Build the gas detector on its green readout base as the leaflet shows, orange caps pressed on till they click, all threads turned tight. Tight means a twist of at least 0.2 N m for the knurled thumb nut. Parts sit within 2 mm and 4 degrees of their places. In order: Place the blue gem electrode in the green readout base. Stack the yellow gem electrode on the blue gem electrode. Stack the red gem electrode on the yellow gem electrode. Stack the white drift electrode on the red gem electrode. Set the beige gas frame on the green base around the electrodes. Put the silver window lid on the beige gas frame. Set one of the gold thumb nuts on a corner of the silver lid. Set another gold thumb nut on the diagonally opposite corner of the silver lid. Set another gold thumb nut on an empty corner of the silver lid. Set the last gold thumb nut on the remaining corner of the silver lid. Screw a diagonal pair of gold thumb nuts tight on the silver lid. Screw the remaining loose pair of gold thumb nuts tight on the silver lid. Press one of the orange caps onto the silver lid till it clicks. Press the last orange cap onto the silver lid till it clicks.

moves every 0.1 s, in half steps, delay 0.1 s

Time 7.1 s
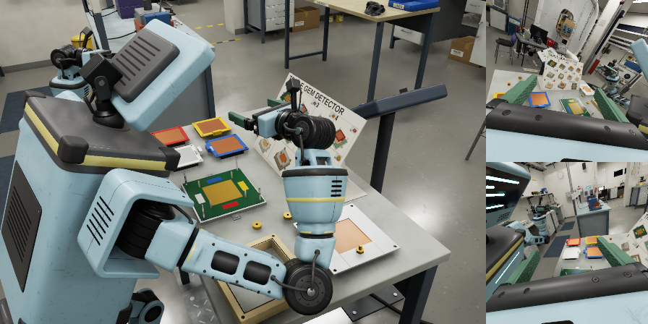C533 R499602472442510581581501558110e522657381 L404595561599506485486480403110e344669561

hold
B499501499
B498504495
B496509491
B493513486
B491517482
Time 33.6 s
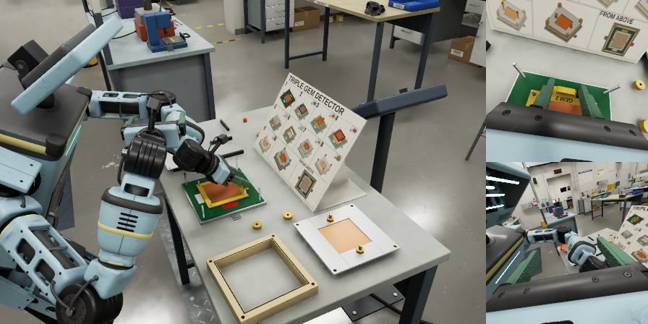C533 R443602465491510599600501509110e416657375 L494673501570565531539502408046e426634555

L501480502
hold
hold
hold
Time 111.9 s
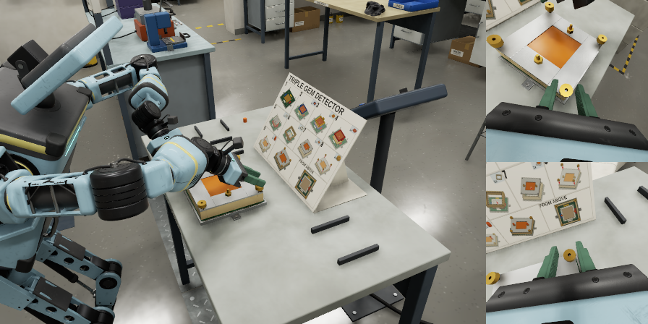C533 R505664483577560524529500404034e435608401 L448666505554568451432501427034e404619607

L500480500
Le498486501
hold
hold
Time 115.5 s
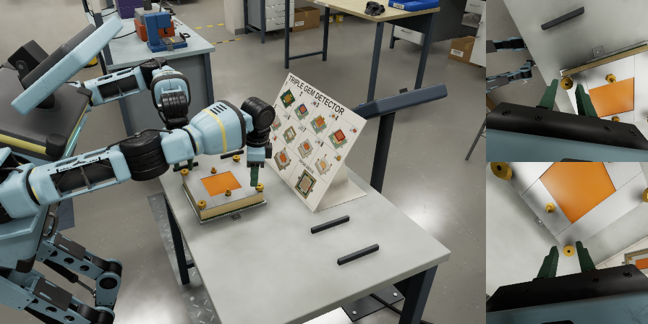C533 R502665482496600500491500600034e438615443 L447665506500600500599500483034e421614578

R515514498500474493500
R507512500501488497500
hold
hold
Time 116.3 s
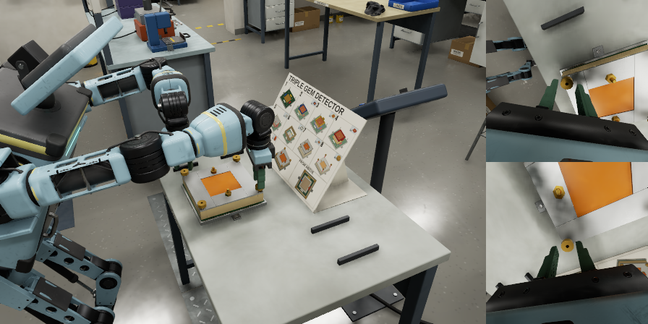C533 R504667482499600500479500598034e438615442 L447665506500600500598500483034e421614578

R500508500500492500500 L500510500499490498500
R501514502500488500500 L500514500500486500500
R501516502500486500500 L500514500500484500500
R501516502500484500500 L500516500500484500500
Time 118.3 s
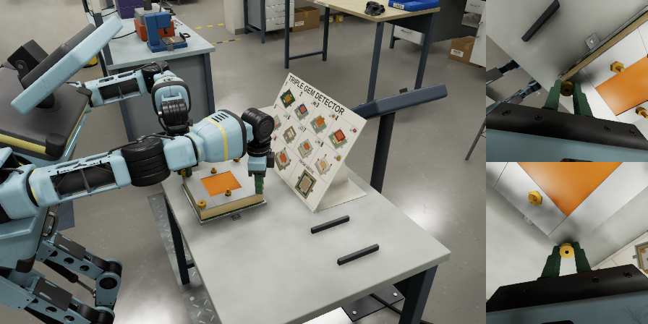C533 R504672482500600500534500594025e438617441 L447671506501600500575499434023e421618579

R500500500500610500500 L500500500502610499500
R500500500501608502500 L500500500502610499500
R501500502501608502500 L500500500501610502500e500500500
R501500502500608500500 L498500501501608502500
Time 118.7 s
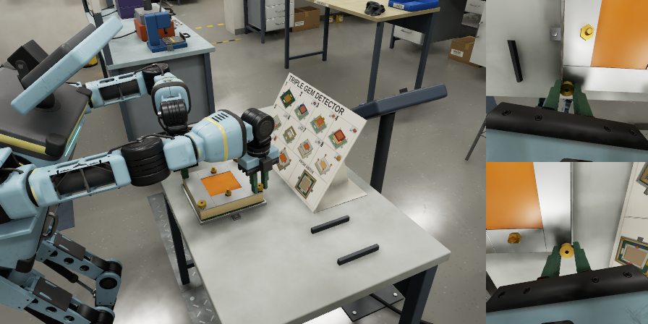C533 R504672482500600500593500537025e438617441 L447671506502600500500500400023e422619579

R501500502500610500500 L498500501502608499500
R501500502500610500500 L498500501502610499500
R501500502500610500500e499492505 L500500500503610501500
R501500502500608500500 L501500502503608501500
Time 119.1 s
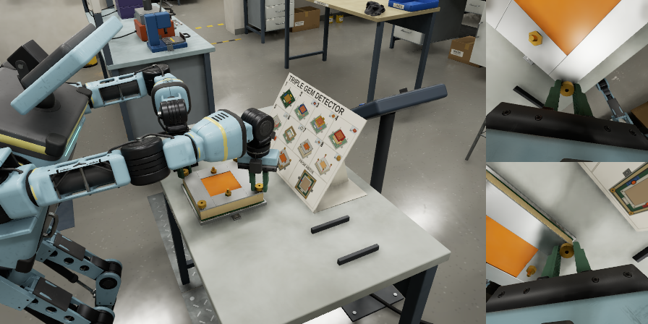C533 R504673482500600500590500456025e438616441 L447671506502600500426501432023e422620579

R501500502500608500500 L501500502502608499500
R501500502500610500500 L501500502502610499500
R501500502500610500500 L501500502502610499500
R501500502500608500500 L501500502502608499500e500496500
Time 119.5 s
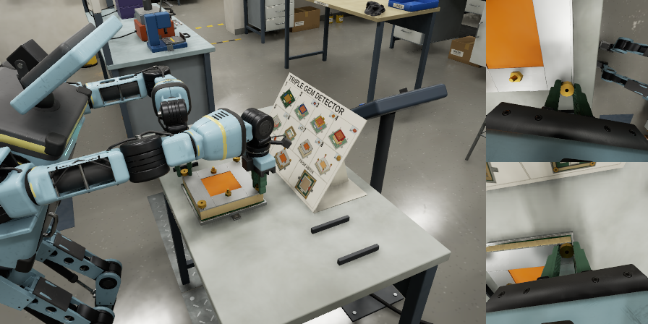C533 R504673482500600500528500404025e438615442 L447671506502600499400502509023e422622579

R503500501500610500500 L501500502502610499500
R503500501500610500500 L501500502502610499500
R503498501500610500500 L501500502502608499500
R503498501502608499500 L501500502502608499500
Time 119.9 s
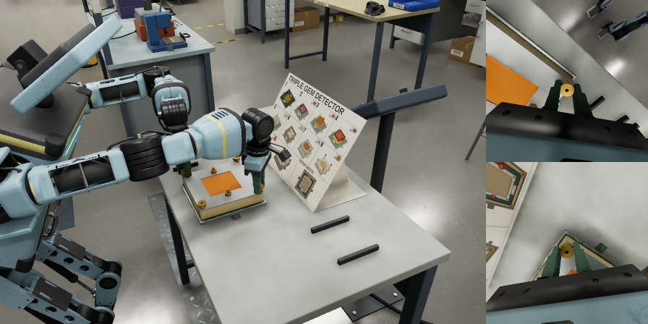C533 R504673482500600500447499415025e438615442 L447671506501600499440501580023e422622579

R503498501502610499500 L501500502502610499500
R503498501500610500500 L501498502502610499500
R503498501500610500500 L501498502502610499500e500496500
R501498502500610500500 L501498502502610499500
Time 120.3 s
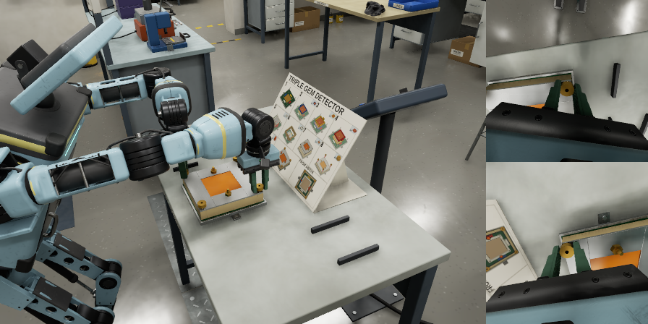C533 R504673482500600500402500482025e438615442 L447671506501600499519500598023e422623579

R500498500500610500500e498490501 L500498500502610499500
R500498500500610500500 L500498500502610499500
R500498500500602500500 L500498500502602499500
R501498502502564499500 L500498500502564499500
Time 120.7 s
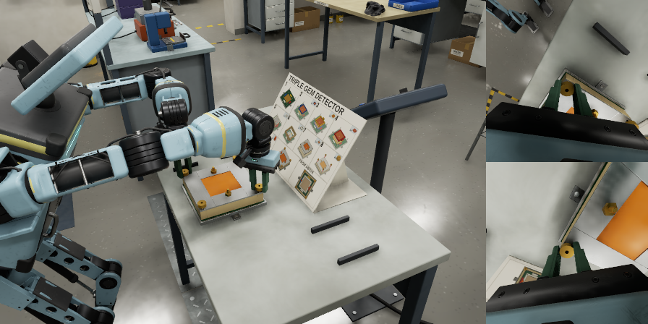C533 R504673482500600500419500559025e438613443 L447671506501600499584500554023e422623579

hold
hold
R500498500500500500500
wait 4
R500496500 L500496500
hold
hold
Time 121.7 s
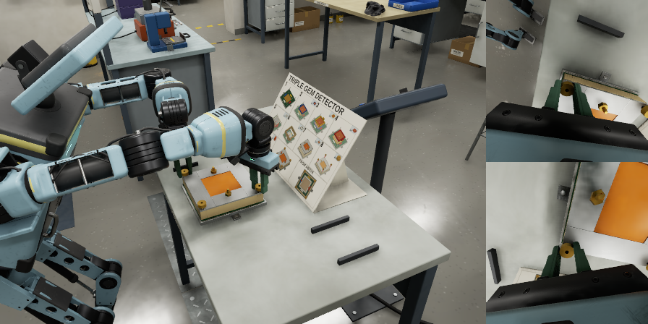C533 R504673482500600500425500566025e438613442 L447671506501600500589499546023e422624579

R500496500500500500510 L500496500499500498510
R500496500500500500508
hold
hold
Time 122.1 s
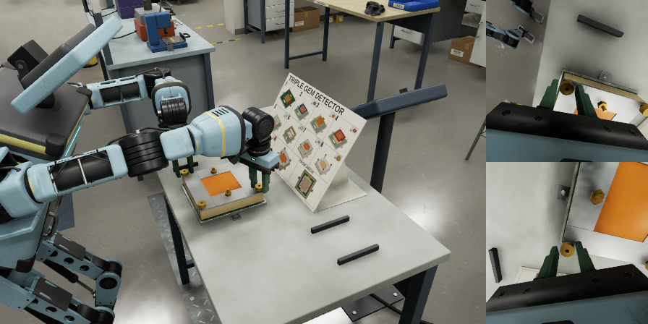C533 R504672482500600500425500567033e437613443 L447670506502600499589499546033e422623579

R500502500500474500500 L500502500501476502500
R500502500500430500500 L500502500500432500500e501494497
R500502500500402500500 L500500500500400500500
R500500500500394500500 L500500500498392501500
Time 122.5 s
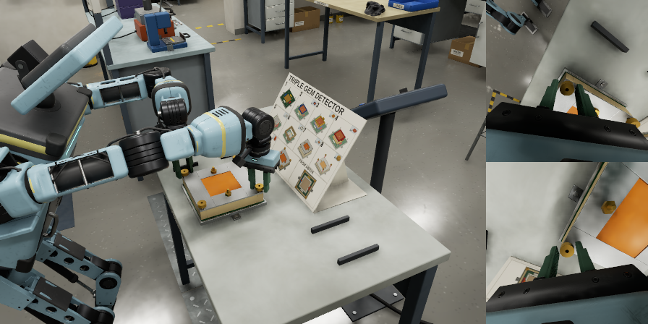C533 R504672482500600500404500528033e438614443 L447671506502600500561499580033e422622579

R500500500500390500500 L500500500498390501500
R500500500500390500500 L500500500500392500500
R500500500500390500500 L500500500500392500500e501490497
R500500500499392498500 L500500500499392498500
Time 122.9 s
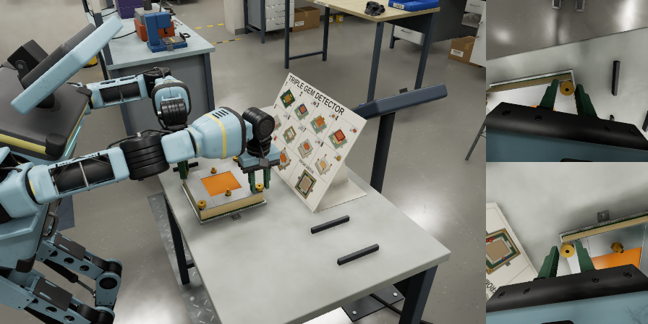C533 R504672482499600500415500447033e438615443 L447671506502600500482500598033e422622579

R500500500499392498500 L501498502499390498500
R500500500500392500500 L500500500498390501500
R500500500500390500500 L500500500498390501500
R500500500500390500500 L500500500497392499500
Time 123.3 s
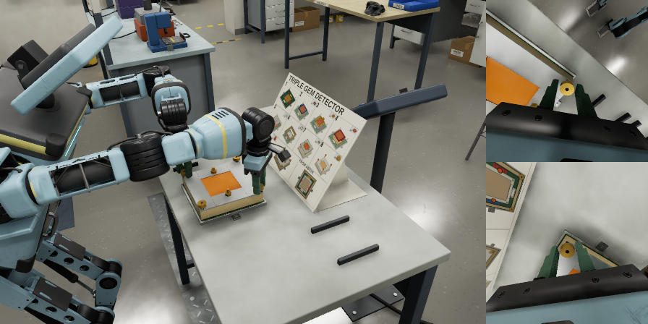C533 R504672482500600500482500402033e438616442 L447671506502600500415502552033e422621579

R502500499500390500500 L500500500499390498500e498492504
R500500500502392499500 L500500500500392500500
R500500500502390499500 L500500500498390501500
R499502498500392500500 L500502500498390501500
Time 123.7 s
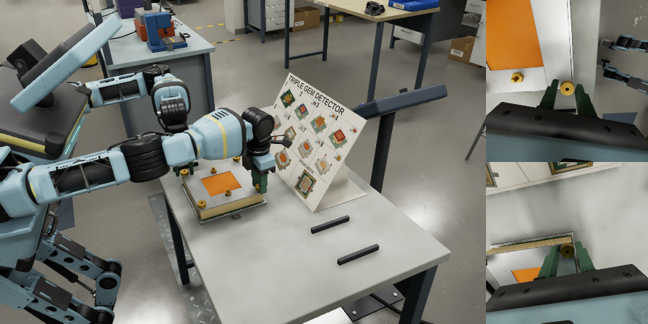C533 R504672482500600500561500421033e438616442 L447671506502600500404502472033e422620579

R500500500499392498500 L500500500500392500500e500492500
R501500502499392498500 L500500500500392500500
R500498500500390500500 L500500500499390498500
R500498500500390500500 L500498500499390498500
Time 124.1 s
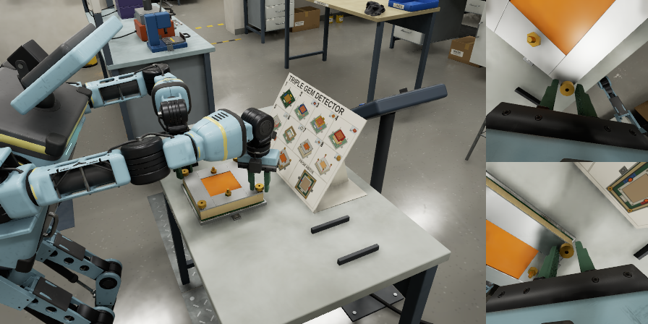C533 R504672482500600500600500492033e438617441 L447671506502600500456501410033e422619578

R500500500500390500500 L498500501500390500500
R500502500500390500500 L500500500498390501500e498488501
R500502500500392500500 L500500500498392501500
R500500500500390500500 L500498500500390500500
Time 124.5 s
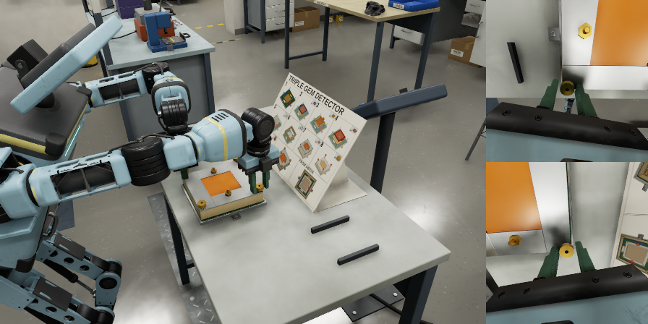C533 R504672482500600500573500568033e438617441 L447671506501600500537499407033e421618579

R500500500500390500500 L500500500500390500500
R500500500500390500500 L500500500499392498500
R500500500500390500500 L500500500499390498500
R500500500500392500500 L500500500498390501500
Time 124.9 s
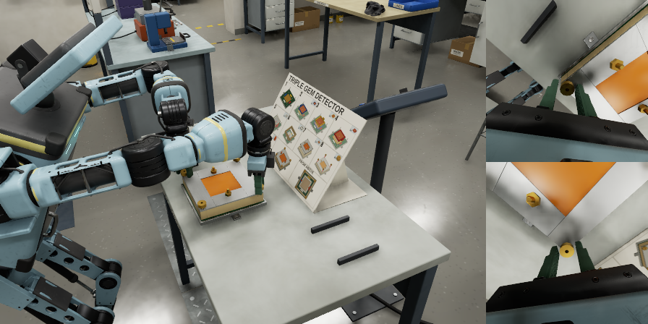C533 R504672482500600500498500600033e438618442 L447671506502600500594498465033e421617579

R500500500500416500500 L500500500498416501500
R500500500500460500500 L500500500500460500500
hold
hold
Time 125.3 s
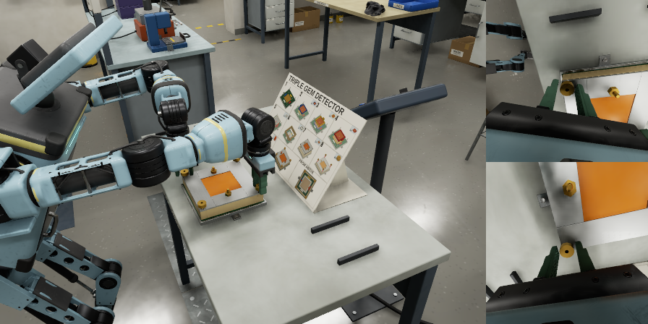C533 R504672482499600500460500592033e438618442 L447671506502600500600498504033e421617579

R500500500500500500467 L500500500500500500467
hold
hold
hold
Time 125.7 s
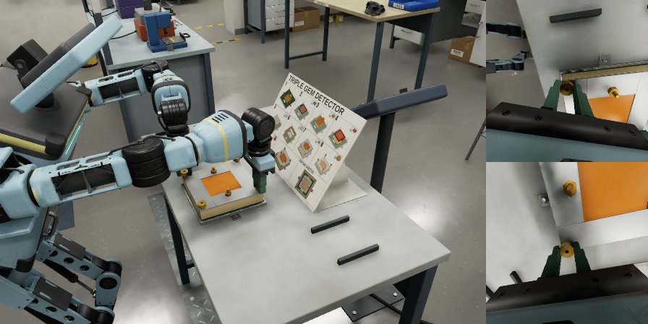C533 R504672482499600500460500592024e438618442 L447671506502600500600498504025e421617579

R500500500500526500500 L500500500500526500500
R500500500500570500500 L500500500500570500500e500498500
R500500500500598500500e499488498 L500500500500598500500
R500500500500606500500 L500500500501608502500
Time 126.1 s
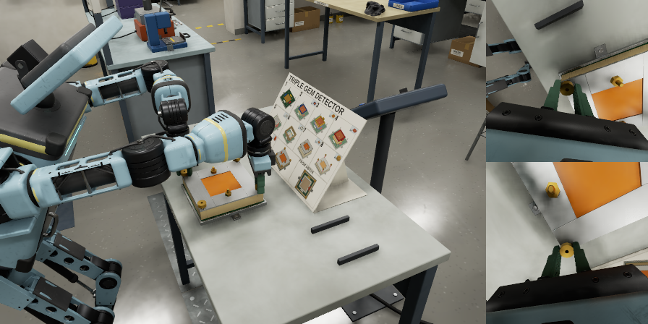C533 R504672482500600500505500600023e438617442 L447671506501600500591498459025e421617579

R500500500500608500500 L500500500503608501500
R500498500500610500500 L500500500502610499500
R500498500500610500500 L500500500502610499500
R501498502500610500500 L500500500500608500500
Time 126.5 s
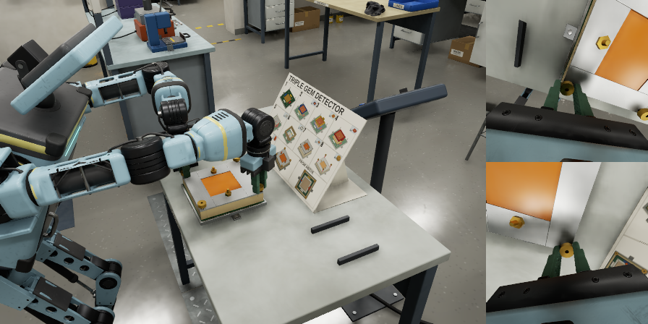C533 R504672482500600500576500564023e438616441 L447671506502600500532500405025e422619579

R501498502500610500500 L500500500501610502500
R501498502500610500500 L498500501503610501500e501498497
R501498502500610500500 L500500500502612499500
R501498502500610500500 L500500500502612499500
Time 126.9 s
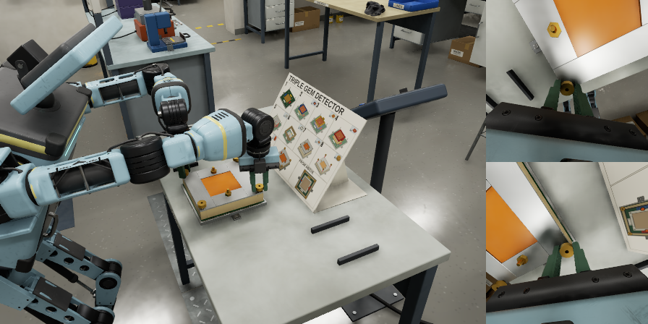C533 R504672482500600500599500486023e438616441 L447671506502600500451501413025e422619579

R501498502500610500500 L500500500502608499500
R501498502500610500500 L500500500502608499500
R501498502502610499500 L500500500502610499500
R501498502502608499500 L500500500502610499500
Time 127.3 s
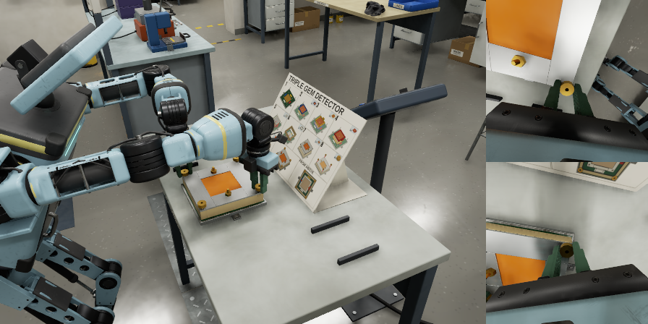C533 R504672482500600500556500417023e438615441 L447671506502600500402502478025e422621579

R503498501500610500500 L500500500502610499500e500496500
R503498501500610500500 L501500502502610499500
R503498501502610499500 L500500500502610499500
R503498501502610499500 L500500500502608499500
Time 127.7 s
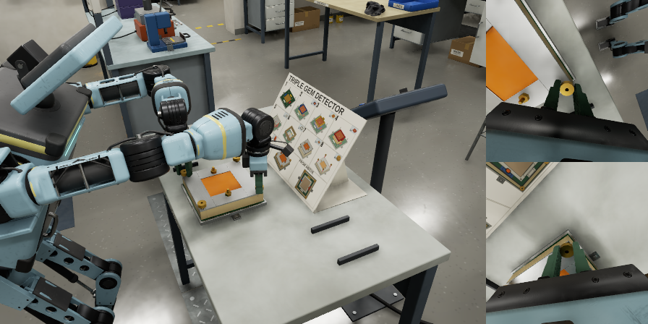C533 R504673482500600500476500403023e438615442 L447671506502600500419502558025e422621579

R503498501500608500500 L500498500502608499500
R503498501500608500500 L500498500502608499500
R503498501500610500500 L500498500500610500500
R502498499500610500500 L500498500501610502500
